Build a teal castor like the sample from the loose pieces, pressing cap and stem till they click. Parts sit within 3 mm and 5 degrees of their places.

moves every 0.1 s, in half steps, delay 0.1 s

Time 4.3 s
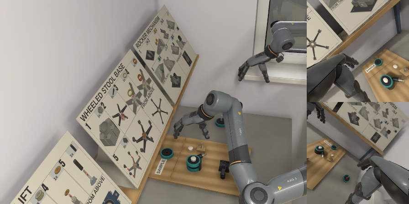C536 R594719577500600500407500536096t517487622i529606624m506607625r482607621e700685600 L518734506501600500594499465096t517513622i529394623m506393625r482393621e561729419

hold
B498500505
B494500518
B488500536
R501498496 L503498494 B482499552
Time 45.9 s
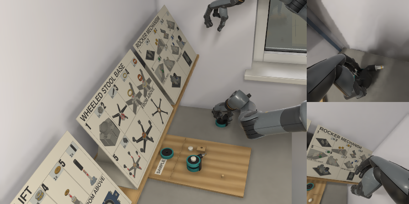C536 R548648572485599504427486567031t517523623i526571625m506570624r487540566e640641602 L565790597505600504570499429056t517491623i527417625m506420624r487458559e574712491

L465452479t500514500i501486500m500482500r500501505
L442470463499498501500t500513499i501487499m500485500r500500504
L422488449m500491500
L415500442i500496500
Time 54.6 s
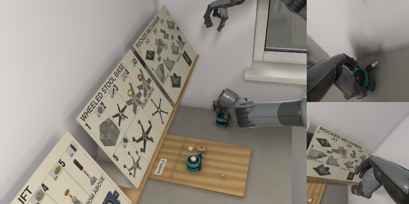C536 R548648572485599504427486567031t517523623i526571625m506570624r487540566e640641602 L563790599500600499522499402056t517491624i527419625m506418624r486457557e570704494

L500510500
L500504500
hold
hold
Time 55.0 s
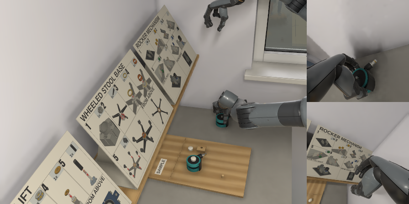C536 R548648572485599504427486567031t517523623i526571625m506570624r487540566e640641602 L563792599500600500522499402056t517491624i527419625m506418624r486457557e571705494

L500498500500502500500t502473496i499514498m500513497
L500498500500504500500t500491500i500505500m500505500
Lt500501500i500499500m500499500
Lt500501500
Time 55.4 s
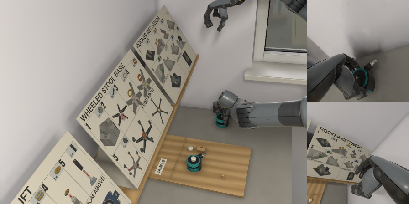C536 R548648572485599504427486567031t517523623i526571625m506570624r487540566e640641602 L563791599500600500520500402059t517493624i527418625m506418625r486457557e571705494

Lt500501500i500498500m500498500
L500496500t500501500i500498500m500498500
L500480500500498500500t500504500i501494500m500494500r500501501
L500462500t500506500i501491500m500492500r500501505e480476493
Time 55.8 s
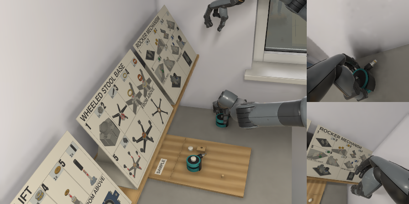C536 R548648572485599504427486567031t517523623i526571625m506570624r487540566e640641602 L563790599500600499521499402065t517496624i527414625m506414625r486457557e570704494

L500460500500498500500t500504500i501493500r500501505e480472493
L501466499r500501505
L501480499r500501505
Lt500499500r500501504
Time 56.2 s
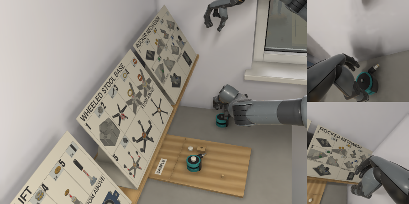C536 R548648572485599504427486567031t517523623i526571625m506570624r487540566e640641602 L563782599500600500522500402076t517500624i528408625m506408625r487459564e567699492

L500500500r500501503
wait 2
Lt500501500i500498500m500505499
Lt500506500i501494500m500522492
Lt500510499i501490500m500543471
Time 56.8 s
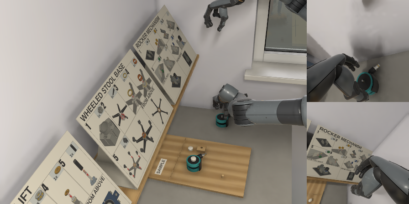C536 R548648572485599504427486567031t517523623i526571625m506570624r487540566e640641602 L563782599500600499522499402074t517500624i528406625m506412624r487460567e567699492

Lt500511498i501490499m500539457
Lt500508498
Lm500506483
Lm500502493
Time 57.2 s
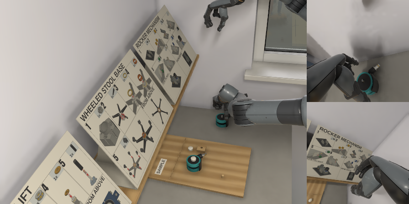C536 R548648572485599504427486567031t517523623i526571625m506570624r487540566e640641602 L563782599500600499522499402069t517511622i529395624m506455583r487460567e567699492

Lm500500495
hold
hold
L475500474500496500500t500490502i500503501
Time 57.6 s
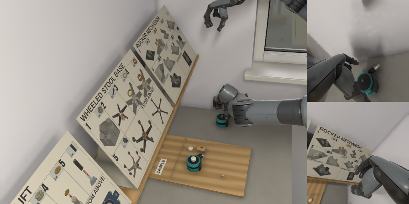C536 R548648572485599504427486567031t517523623i526571625m506570624r487540566e640641602 L563783599500600499522499402071t517513622i529395624m506456575r487460567e567699492

L449500449500492500500t500484502i499508501
L436500434501490499500t500483497i499511501
L433498431501490499500t500488493i499512499
L431500430500490500500t500488486i499511494e469486442
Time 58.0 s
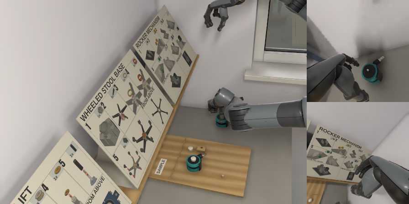C536 R548648572485599504427486567031t517523623i526571625m506570624r487540566e640641602 L553783588501600500527500404048t517495622i528406625m506456575r487460567e559699479

L434500432500490500500t500496493i499512488
L434500432500490500500t500497493i499509486
L433502431499490499500t500498496i500503493
L433504431499490499500t500498499i500500501
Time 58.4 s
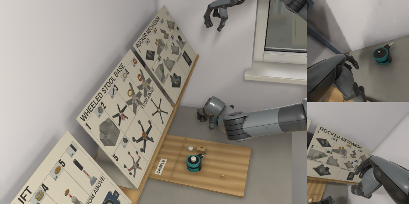C536 R548648572485599504427486567031t517523623i526571625m506570624r487540566e640641602 L540782574500600500534500406033t517488612i527420613m506456575r487460567e555697470

L433506431500490500500t501493498i500505500m500500498r500500498
L434510432500490500500t500500499i500501497m500501500r500500501e491486459
L437514435499490501500t500501499i500500497r500500501
L449520452499492501500m500500501r500500501
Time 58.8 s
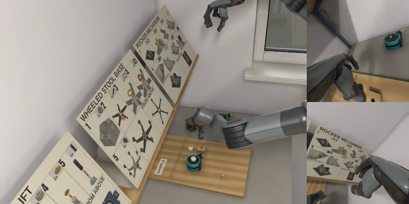C536 R548648572485599504427486567031t517523623i526571625m506570624r487540566e640641602 L523784557500600500542500409028t517484608i527423610m506456575r487460566e553694457

L469528466500494500500
L485518484
hold
hold
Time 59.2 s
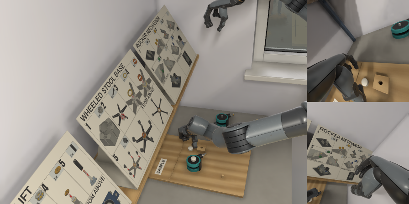C536 R548648572485599504427486567031t517523623i526571625m506570624r487540566e640641602 L517789551500600500545500411030t517485608i527422610m506456575r487460567e553696455

hold
hold
L497516497t500498499i500502499
L494534495t500495499i500504499
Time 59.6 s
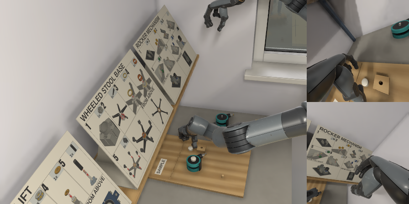C536 R548648572485599504427486567031t517523623i526571625m506570624r487540566e640641602 L517789551500600500545500411030t517485608i527422610m506456575r487460567e553697456

L497544494i500504499
L498544496t500495500i500505500
L500536500i500505500
L500528500i500505500
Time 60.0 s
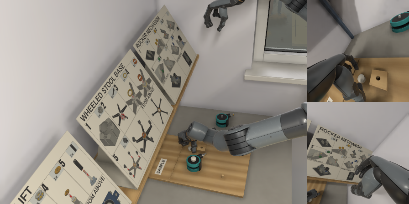C536 R548648572485599504427486567031t517523623i526571625m506570624r487540566e640641602 L516798550500600500545500411022t517480608i526427609m506456575r487460567e556702459

L500514500t500498500i500505500
Lt500498500i500505500
Lt500497500i499505500
Lt500496500i499505500
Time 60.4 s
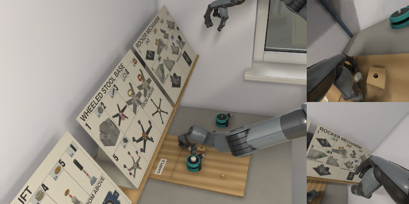C536 R548648572485599504427486567031t517523623i526571625m506570624r487540566e640641602 L516800550500600500545500411017t517478608i526434609m506456575r487460567e556704459

L500504500t500496500i499505500
Lt500496500i499505500
Lt500496500i499505500
Lt501497499i500503498m500500499
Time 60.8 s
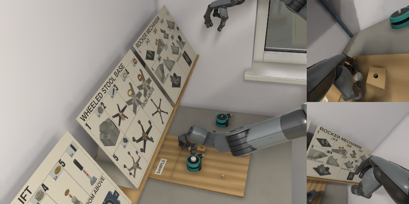C536 R548648572485599504427486567031t517523623i526571625m506570624r487540566e640641602 L516800550500600500545500411011t517475607i525438609m506456575r487460567e556704459

Lt501490496i499509494m500500497r500500497
Lt503483493i499515490
Lt503483493i499517490m500500497r500500497
Lt503483494i499518491m500500497r500500497
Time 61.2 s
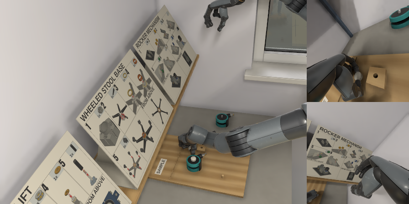C536 R548648572485599504427486567031t517523623i526571625m506570624r487540566e640641602 L516801550500600500545500411007t517471606i525440607m506456572r487460564e557704459

Lm500500497r500500497
Lm500500497r500500497
L500498500t504483493m500500497r500500497
L504472504
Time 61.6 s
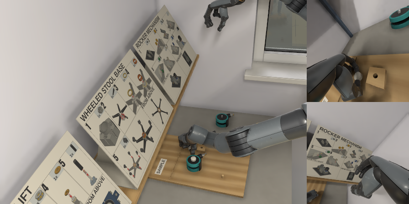C536 R548648572485599504427486567031t517523623i526571625m506570624r487540566e640641602 L516800550500600500545500411006t515471607i525440608m506456568r487460561e556704459

L512446514500502500500i499517489m500500497r500499497
L536438535e486466501
L560446559500504500500
L571460570500506500500t506483492m500499498r500499499
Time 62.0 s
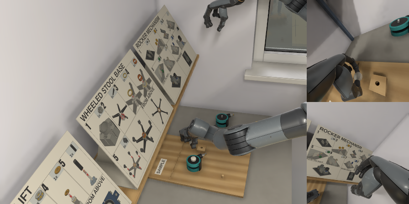C536 R548648571485599504427486567031t517523623i526571625m506570624r487540566e640641602 L522790556500600500544500410006t515471607i525440608m506456565r487459557e554698459

L576474577
L576482577500504500500
L576484577500506500500e514506559
L578488578500506500500
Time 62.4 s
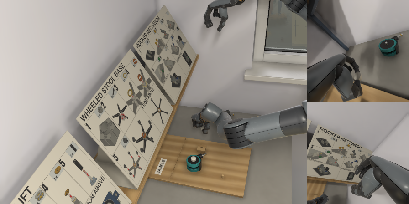C536 R548648572485599504427486567031t517523623i526571625m506570624r487540566e640641602 L538784573500600500541500409006t515471607i525440608m506455564r487458557e557700470

L579492577500504500500
L579494577500504500500
L576500574500504500500e537510569
L561514561500504500500
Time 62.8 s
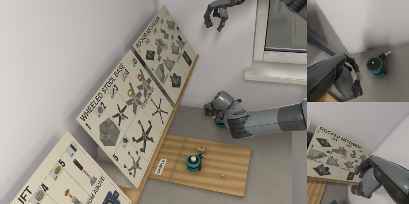C536 R548648572485599504427486567031t517523623i526571625m506570624r487540566e640641602 L556783590500600500537500407006t515471607i525440608m506455564r487458557e564703485

L542524543
L521516522501502501500
hold
hold
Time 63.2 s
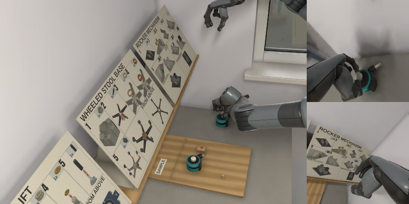C536 R548648572485599504427486567031t517523623i526571625m506570624r487540566e640641602 L563786598500600500536500407006t515471607i525440608m506455564r487458557e569705491

L500500497
L500502500
L499508501507500501500
L499512501511500502500
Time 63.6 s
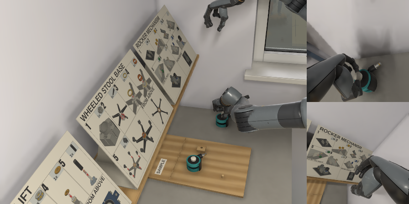C536 R548648572485599504427486567031t517523623i526571625m506570624r487540566e640641602 L563787598500600501536501407006t515471607i525440608m506455564r487458557e569706490

L497512500510500501500
L496510499507500501500
L496508502
L494508503
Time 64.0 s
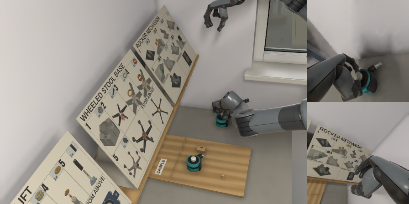C536 R548648572485599504427486567031t517523623i526571625m506570624r487540566e640641602 L562789598499600507536507407006t515471607i525440608m506455564r487458557e570710488

L495510506
L496510504
L500510500
L501512499
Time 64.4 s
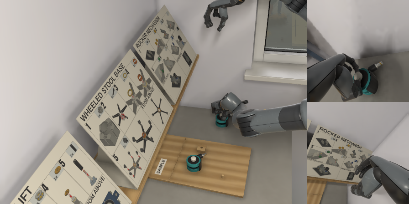C536 R548648572485599504427486567031t517523623i526571625m506570624r487540566e640641602 L561791599499600507535507407006t515471607i525440608m506455564r487458557e572710490

Lt507483492r500499500
hold
hold
hold
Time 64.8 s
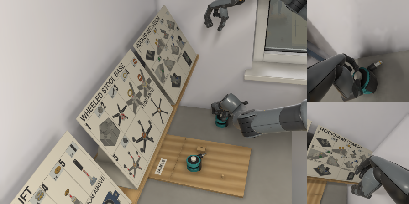C536 R548648571485599504427486567031t517523623i526571625m506570624r487540566e640641602 L561792599498600507536507407006t516470606i525440608m506455564r486457557e572711490

hold
Lt504489496i499512493
Lt501497499i500503499
Lt500501500i500501500
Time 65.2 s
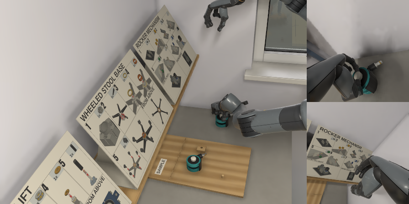C536 R548648572485599504427486567031t517523623i526571625m506570624r487540566e640641602 L561792599499600507536507407007t516470606i525439609m506455564r486457557e572711490

Lt500502500i500500499
Lt500503500i500500499
Lt500503501i500499500
L501504499t501508502i501492500m500501503r500501502
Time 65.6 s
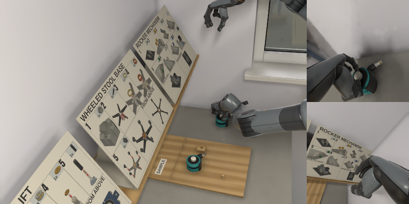C536 R548648572485599504427486567031t517523623i526571625m506570624r487540566e640641602 L561792599499600507536507407009t516472606i525437608m506455564r486457557e572711490

Lt501509502i501489501m500501507r500502506
Lt501510502i501490500m500502507r500503507
Lt501509502i501493500m500500506r500501506
L500502500m500500505r500500505
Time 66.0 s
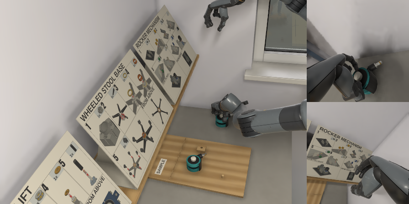C536 R548648572485599504427486567031t517523623i526571625m506570624r487540566e640641602 L562792599499600507535507407022t517480606i526427608m506457571r487460563e572711490

L500486497t500501501i500501500
L500474500t500492499i499509498m500499500r500500499
L499470504t501484496i499516495m500500497r500500497
L499478510496500499500t502481494i499517493e494476516
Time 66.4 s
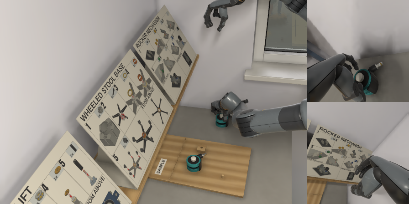C536 R548648572485599504427486567031t517523623i526571625m506570624r487540566e640641602 L561789599499600507536507407022t517481608i526428608m506456574r487459566e571709489

L497486521491500498500t500504501i501495503m500500502r500500502e508474539
L497496530490500499500t499510503e524478548
L498506526493500499500
L498510514494500500500
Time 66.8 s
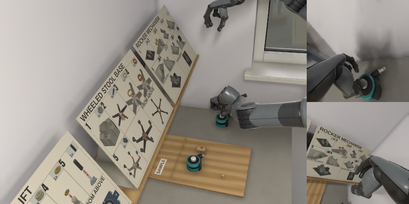C536 R548648572485599504427486567031t517523623i526571625m506570624r487540566e640641602 L561786604500600502536502407016t518476607i526431609m506456574r487460566e574704497

L499514504
L500514500
L501516499
L500520500
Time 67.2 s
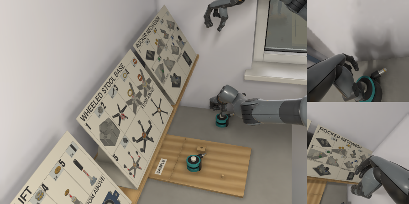C536 R548648571485599504427486567031t517523623i526571625m506570624r487540566e640641602 L561788605500600500536500407019t517478606i526429609m506456575r487459566e577705500

L500524500t500501502
L500526500
L499528501
L499528501
